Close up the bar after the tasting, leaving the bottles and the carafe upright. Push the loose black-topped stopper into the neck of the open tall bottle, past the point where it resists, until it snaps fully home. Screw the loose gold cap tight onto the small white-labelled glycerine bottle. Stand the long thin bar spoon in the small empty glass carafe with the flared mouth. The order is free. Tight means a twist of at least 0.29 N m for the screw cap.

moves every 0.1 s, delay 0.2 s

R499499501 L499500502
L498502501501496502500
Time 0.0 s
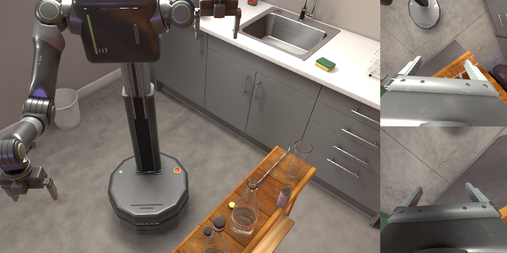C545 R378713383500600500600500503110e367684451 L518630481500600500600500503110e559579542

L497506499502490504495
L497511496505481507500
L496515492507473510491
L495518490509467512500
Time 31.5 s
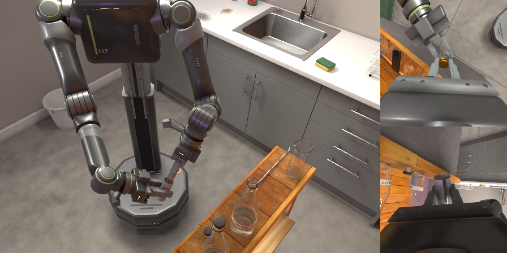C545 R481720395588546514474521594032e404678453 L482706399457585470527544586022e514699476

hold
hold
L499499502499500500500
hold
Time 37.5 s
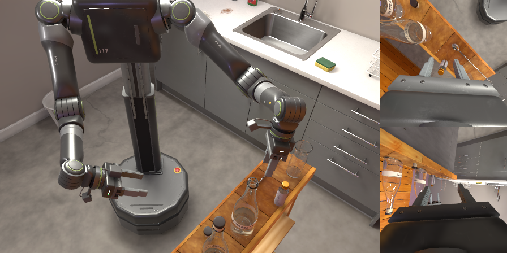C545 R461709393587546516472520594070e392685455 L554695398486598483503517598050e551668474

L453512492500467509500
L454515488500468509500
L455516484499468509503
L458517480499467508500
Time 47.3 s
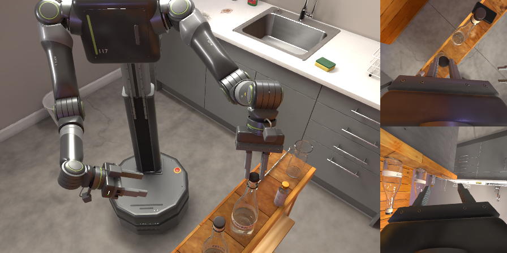C545 R461709393587546516472520594070e392685455 L538668369496591459400500510026e535657454

L498511500
L499515500
L499515500
L499515500
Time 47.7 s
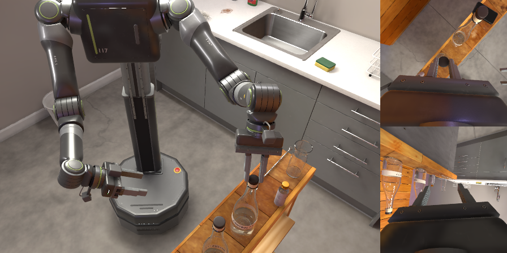C545 R461708393587546516472520594070e392685455 L538669369496590457400501510025e535659454

hold
hold
L499507501
L499500503503500500525
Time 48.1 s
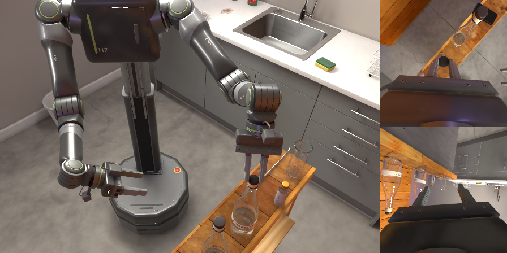C545 R461708393587546516472520594070e392685454 L538670369496590456400501510025e535659454

L499499503
hold
L498498504
hold
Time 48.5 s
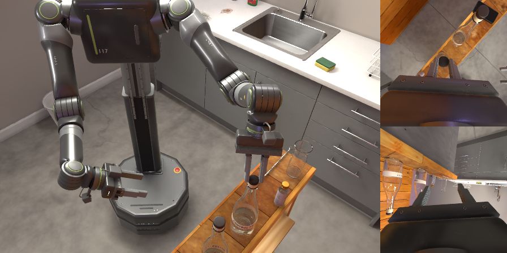C545 R461709392587546516472520594070e392685454 L538670369496591458400500510025e534658454

hold
hold
L499499501
L499498502
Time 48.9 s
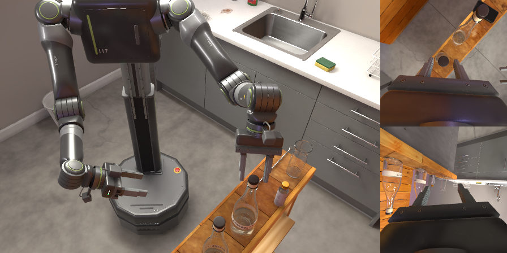C545 R461709393587546516472520594070e392685455 L538669369496591459400500510050e535658454

L500491506500501501500
L501485513500502501500
L505489526499505502500
L509498538498509504497
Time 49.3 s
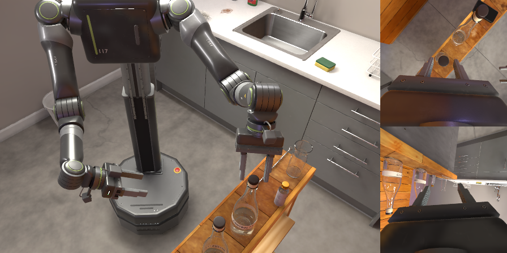C545 R461709392587546516472520594070e392685455 L539668370495591459401500510050e535658454

L513507544498510505500
L515514546498510504500
L515519546498509503500
L515522544498509503500
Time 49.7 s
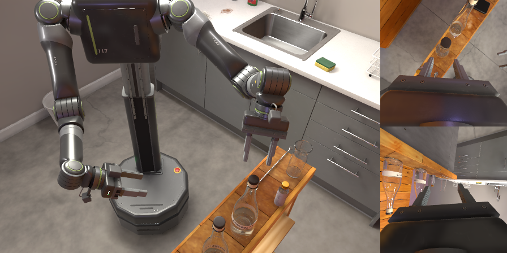C545 R461709393587546516472520594070e392685455 L543667384487590458402496521050e548661467

L516524543498509503500
L517525542498508503500
L518526540498508502500
L519526539498508501497
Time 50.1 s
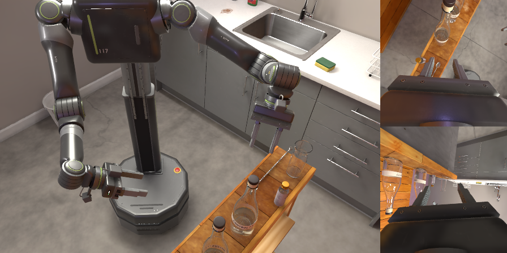C545 R461709393587546516472520594070e392685455 L550677403477588458407493535047e565663492

L520527538498508501500
L521528538497508501500
L522528537497507501497
L523528535497507500500
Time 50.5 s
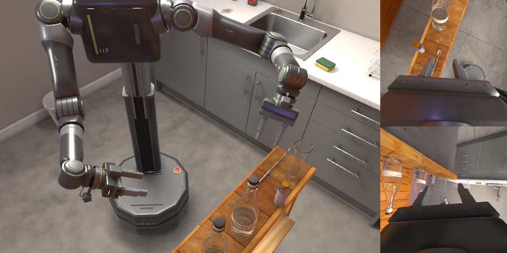C545 R461708393587546516472520594070e392685455 L559689420470586458412492546046e574654516

L525529533497508499500
L527529532497508499500
L529529529496508499500
L531528525496508499497
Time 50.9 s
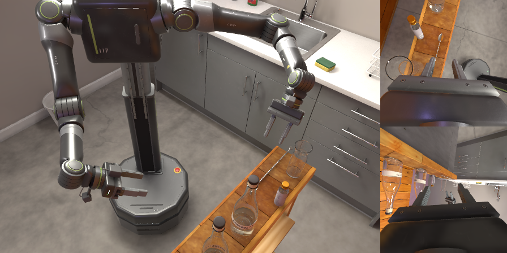C545 R461708393587546516472520594070e392685454 L570702435465584458418494556043e577646530

L530524518497507499500
L527520510497506498500
L517516503
L508512500
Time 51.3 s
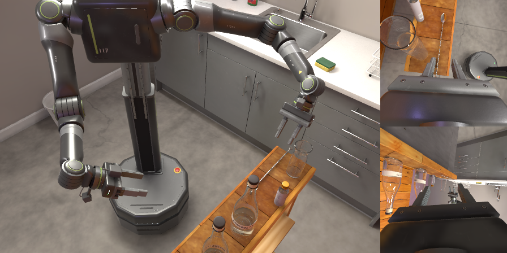C545 R461708393587546516472520594070e392685454 L584715445461581457424498566040e575652534

L502505500
L499500501
hold
hold
